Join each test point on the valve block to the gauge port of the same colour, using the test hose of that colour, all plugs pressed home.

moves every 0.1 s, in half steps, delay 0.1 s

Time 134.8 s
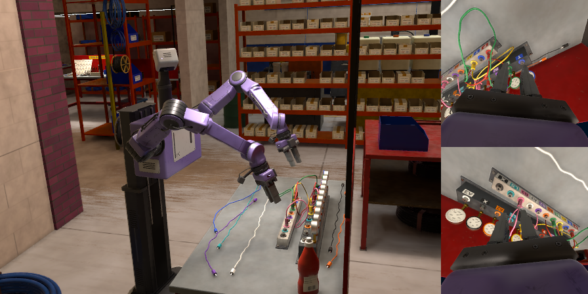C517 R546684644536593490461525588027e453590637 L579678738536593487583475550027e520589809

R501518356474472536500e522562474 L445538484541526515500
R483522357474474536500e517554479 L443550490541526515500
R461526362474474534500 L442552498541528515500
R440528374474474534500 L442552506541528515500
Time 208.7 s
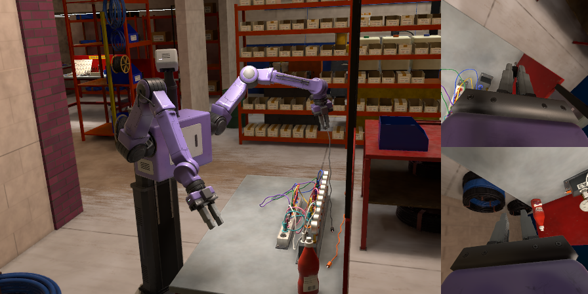C517 R488677585546573449574500567027e432571655 L624646786522597511597477510013e529579794

L423400513459472489500e409432402
L421406511459472491500e416450411
L416406509457474491500e423464421
L412408510457474493500e429474430
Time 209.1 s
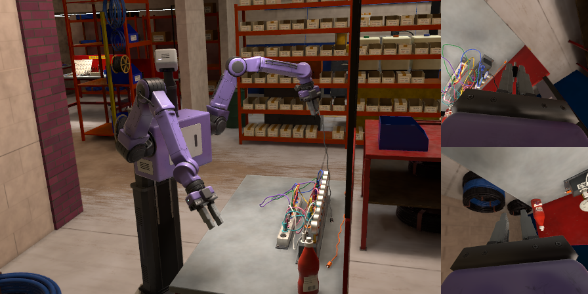C517 R488677585546573449574500567027e432571655 L611629789529595493592475531013e513565777

L410408510457476493500e436482440
L412410510459476493500e442488448
L412412510459476493500e447492453
L414414510460476495500e451496461
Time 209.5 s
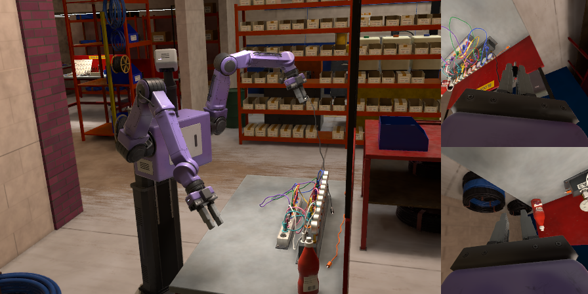C517 R488677585546573449574500567027e432571655 L597613790537590476584479550013e502561766

L418418509458476495500e458498467
L426424509460476495500e466500474
L438436506460476495500e473500480
L450448505464478494500e477500485
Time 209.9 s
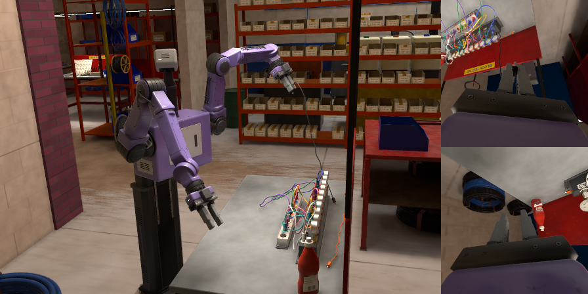C517 R488677585546573449574500567027e432571655 L582597792548579461573489568013e492561758

L464462502470484496500e483500491
L474474502478488497500e490500495
L486486501
hold
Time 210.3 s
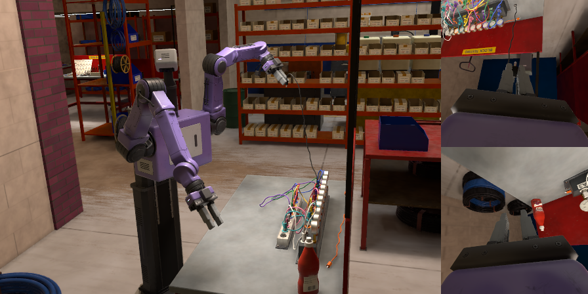C517 R488677585546573449574500567027e432571655 L576590793554570454566499575013e490561757

hold
hold
hold
hold
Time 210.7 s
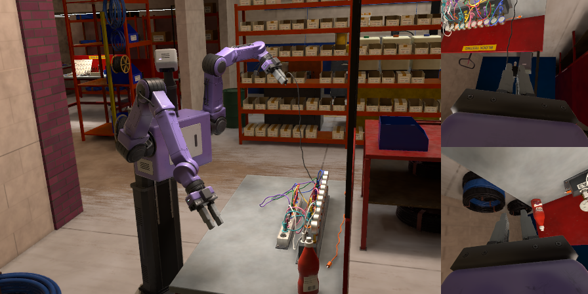C517 R488677585546573449574500567027e432571655 L576590793555569453565500576013e490561757

hold
hold
hold
hold
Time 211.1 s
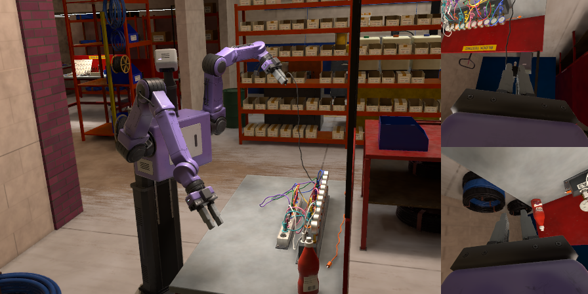C517 R488677585546573449574500567027e432571655 L576590793555569453565500576013e490561757

hold
hold
hold
hold
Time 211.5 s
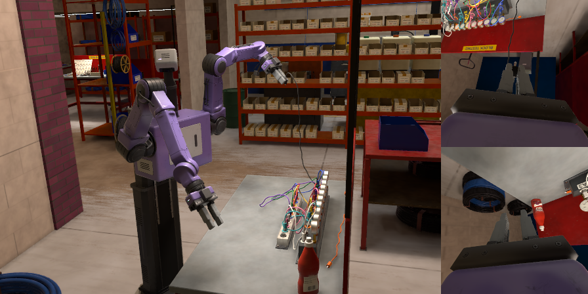C517 R488677585546573449574500567027e432571655 L576590793554569453565500576013e490561757

hold
hold
hold
hold
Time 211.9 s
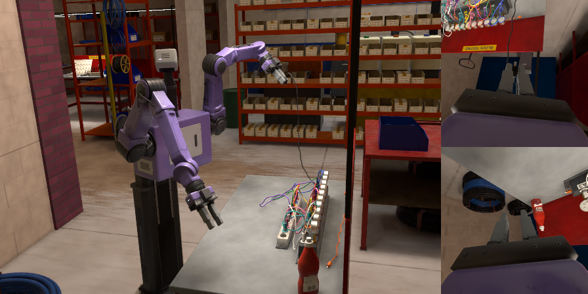C517 R488677585546573449574500567027e432571655 L576590793554569453565500576013e490561757

L491488515500496500500e504502496
L482476527500490500500e508502493
L471464542500486500500e513504491
L467460546500486500500e520504493
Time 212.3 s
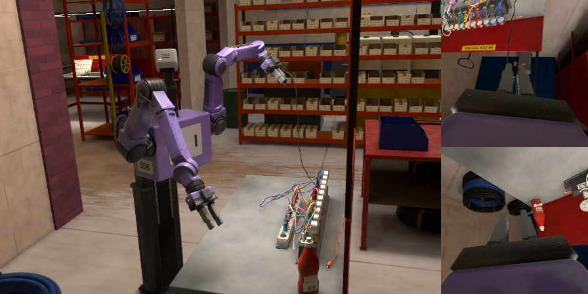C517 R488677585546573449574500567027e432571655 L574588796556570455563500578013e491561756

L469462544500486500500e522504493
L476470536500488500500e522504495
L485480523e514502495
hold
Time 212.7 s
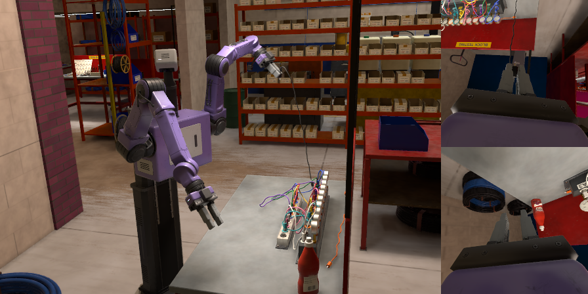C517 R488677585546573449574500567027e432571655 L569582802559570459557500582013e493562755

L496496502500498500500
hold
L500500500
hold
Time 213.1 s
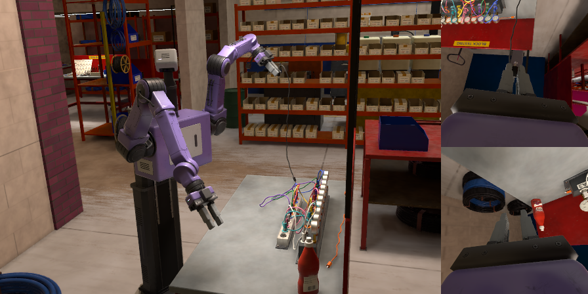C517 R488677585546573449574500567027e432571655 L568581803560570460556500583013e494562755

hold
hold
hold
hold
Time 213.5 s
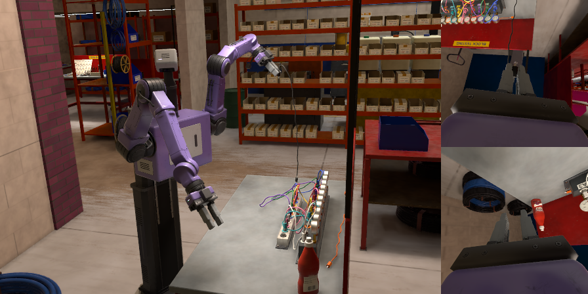C517 R488677585546573449574500567027e432571655 L569581803560570460556500583013e495562755

L500502498
L506510496500500502500
L515528489502498504500e507504488
L527552478505496510500e511508477
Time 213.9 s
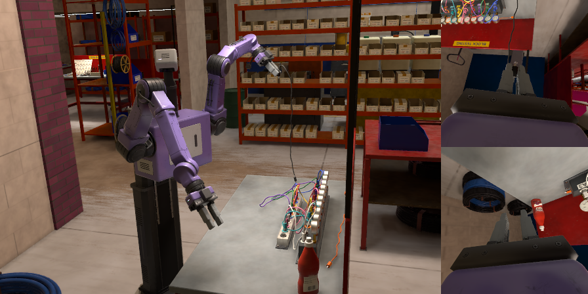C517 R488677585546573449574500567027e432571655 L569582803560570460556500583013e495562754

L538578467507494514500e512510467
L543600455509492517500e509514459
L542618445512490523500e505514456
L540636433514488527500e495516454
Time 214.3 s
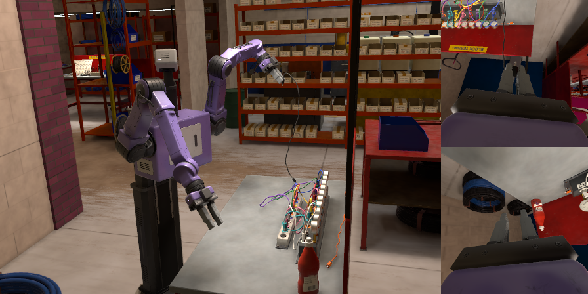C517 R488677585546573449574500567027e432571655 L574592799556575464553501585013e497563750

L531646424516484533500e483512461
L521650416518482537500e476508472
L506646411519482539500e471502488
L494638408517484541500e474494506
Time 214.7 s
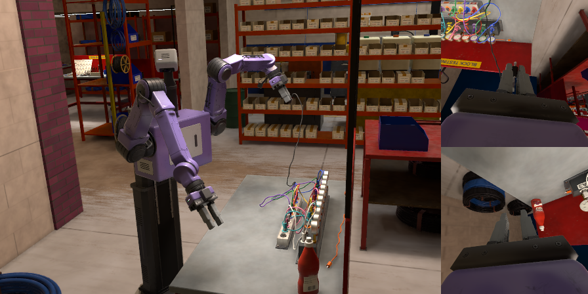C517 R488677585546573449574500567027e432571655 L581619785542588476544503590013e494566743

L484630407517486541500e484488525
L476622403515490543500e497484542
L467614400515494545500e514482557
L461606394515500545500e533484570
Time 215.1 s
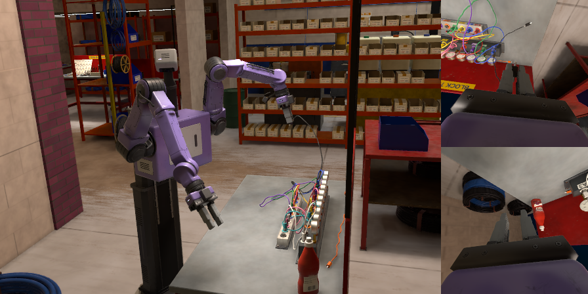C517 R488677585546573449574500567027e432571655 L578641769520597488536504593013e492564748

L455596391515506545500e551488573
L453582391515510543500e567496574
L451566395515514541500e579504569
L453552401512516535500e582512559
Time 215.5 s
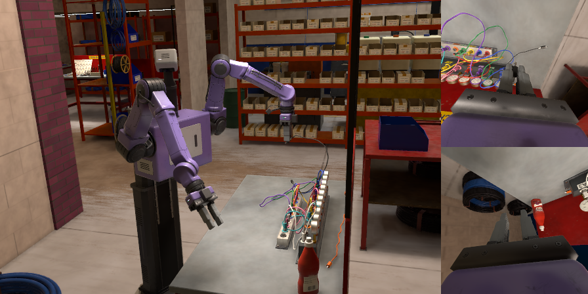C517 R488677585546573449574500567027e432571655 L572656754498600495537505593013e499562756

L458538409512518531500e581518545
L463528420510516525500e572522531
L467518432507514522500e561524520
L474512446507512516500e547520511
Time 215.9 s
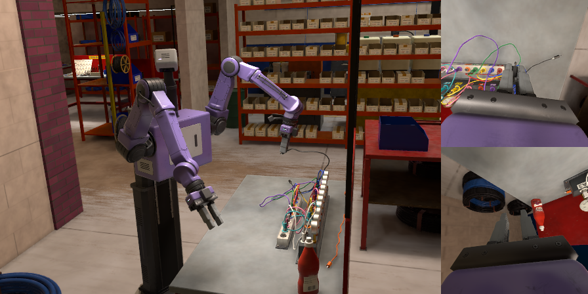C517 R488677585546573449574500567027e432571655 L564664736477597505546506589013e514566765

L481506461505508512500e534516506
L488504477e522510503
L495500488
L498500496
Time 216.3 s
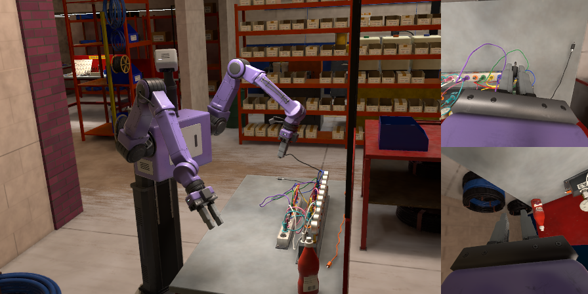C517 R488677585546573449574500567027e432571655 L561665730471595509549507587013e519568766

L500500498500502500500
L500500500
L500500500
hold
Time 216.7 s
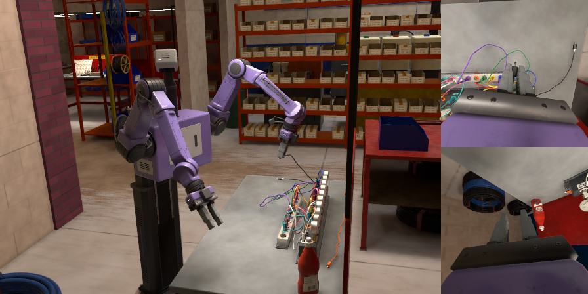C517 R488677585546573449574500567027e432571655 L561665730471595509550507587013e519568766

hold
hold
hold
hold
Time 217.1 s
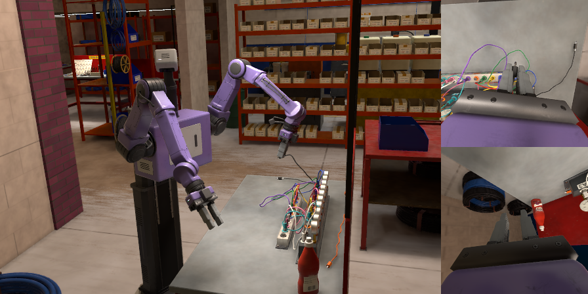C517 R488677585546573449574500567027e432571655 L561665730471595509550507586013e519568766

hold
Le509504519
Le529514552
Le547528581
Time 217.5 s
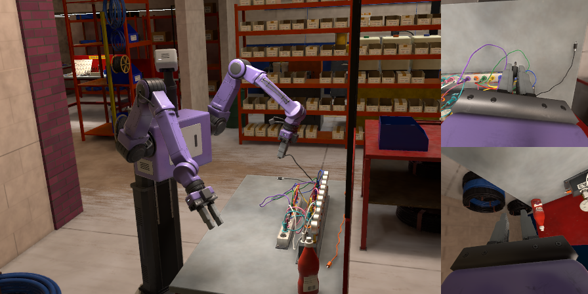C517 R488677585546573449574500567027e432571655 L561665730471595509550507586013e519568766

Le556540595
Le558552596
L500500500e560562590
Le560572584
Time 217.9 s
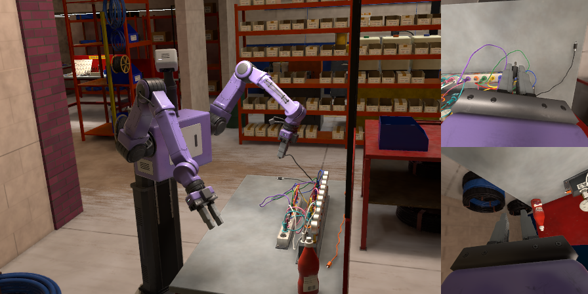C517 R488677585546573449574500567027e432571655 L561665730471595509550507586013e527573780

Le557578576
Le555586569
Le550590561
Le545592551
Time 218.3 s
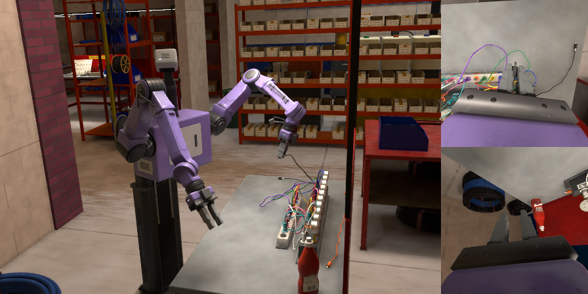C517 R488677585546573449574500567027e432571655 L561665730471595509550507586013e537586793

Le539590542
Le534588532
L496502494498498498500e528576522
L485508487497496492500e517554517
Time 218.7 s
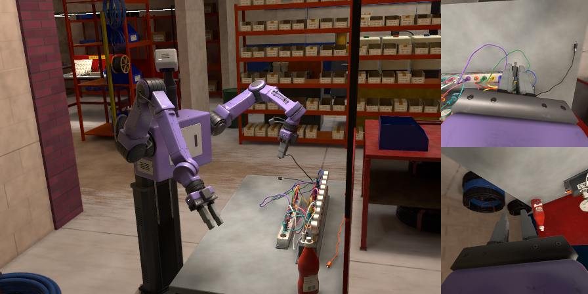C517 R488677585546573449574500567027e432571655 L561665730471595509550507587013e545604802

L470518472495494484500
L451528457492492476500
L436534440490490473500
L423540427488488471500e506480470
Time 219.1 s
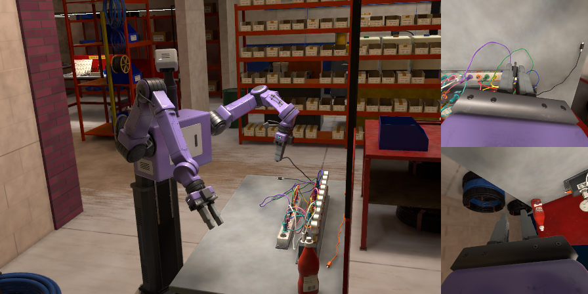C517 R488677585546573449574500567027e432571655 L555669724482598505547504588013e546607802

L416544415488490471500
L414544407488490469500
L417540401488492469500
L419534395486492469500
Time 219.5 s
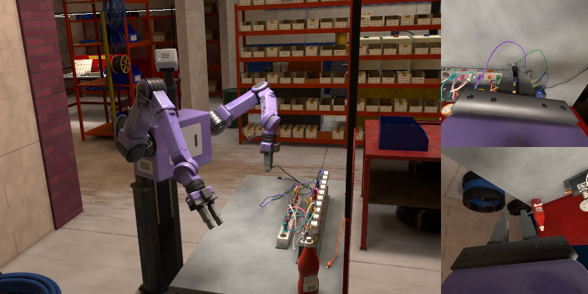C517 R488677585546573449574500567027e432571655 L541676709500600499541501591013e547598790

L425528391486494469500e481434361
L428524386486494469500e470442350
L432520382486496471500e456450343
L436518380484496471500e442458341
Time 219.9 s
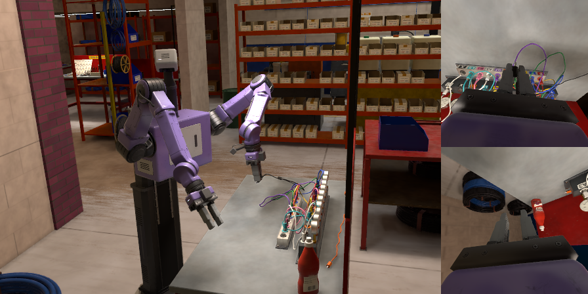C517 R488677585546573449574500567027e432571655 L531680693516599494538500592013e545590772

L438516378484498469500e430468344
L440514376484498469500e418480351
L446512373486502469500e411494360
L455510369486502469500e409508372
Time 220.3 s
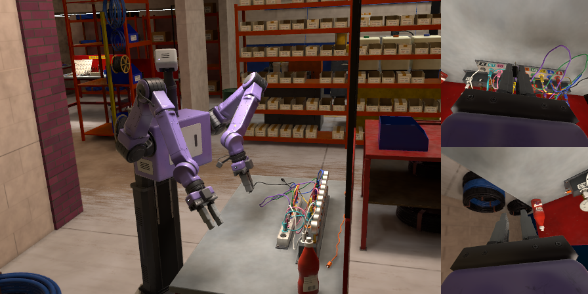C517 R488677585546573449574500567027e432571655 L520683671535593486537500593013e531584740

L479506367484504469500e419522389
L511500367484506469500e436532408
L550494378484508469500e459534433
L585488396486512469500e483532457
